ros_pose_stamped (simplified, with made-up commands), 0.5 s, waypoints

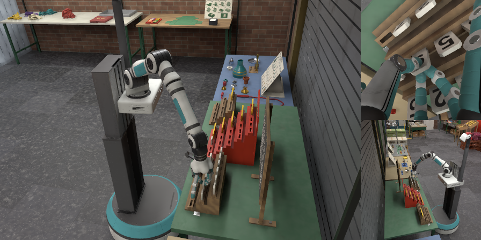R 485 -462 127, 10 -1 -99, 99 -8 10, 5, tips 0 -10 146, 102 -33 139, 7 9 146, -6 8 147, -105 -34 136. Base. Camera 569 -1501 1144, -15 83 -54, 99 15 -5
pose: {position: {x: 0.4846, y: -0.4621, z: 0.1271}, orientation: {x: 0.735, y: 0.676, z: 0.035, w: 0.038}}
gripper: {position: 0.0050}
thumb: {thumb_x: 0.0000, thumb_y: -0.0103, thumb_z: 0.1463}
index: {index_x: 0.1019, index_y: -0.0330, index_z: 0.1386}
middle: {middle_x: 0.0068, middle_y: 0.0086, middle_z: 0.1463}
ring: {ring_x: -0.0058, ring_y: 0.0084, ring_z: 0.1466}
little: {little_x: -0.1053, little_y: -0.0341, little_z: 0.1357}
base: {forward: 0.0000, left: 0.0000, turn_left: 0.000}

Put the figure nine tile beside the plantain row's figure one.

pose: {position: {x: 0.4853, y: -0.4459, z: 0.2029}, orientation: {x: 0.735, y: 0.676, z: 0.035, w: 0.038}}
gripper: {position: 0.0000}
thumb: {thumb_x: 0.0000, thumb_y: 0.0036, thumb_z: 0.1375}
index: {index_x: 0.0952, index_y: -0.0304, index_z: 0.1425}
middle: {middle_x: -0.0002, middle_y: -0.0013, middle_z: 0.1393}
ring: {ring_x: 0.0020, ring_y: -0.0027, ring_z: 0.1391}
little: {little_x: -0.0944, little_y: -0.0301, little_z: 0.1429}
base: {forward: 0.0000, left: -0.0001, turn_left: 0.000}
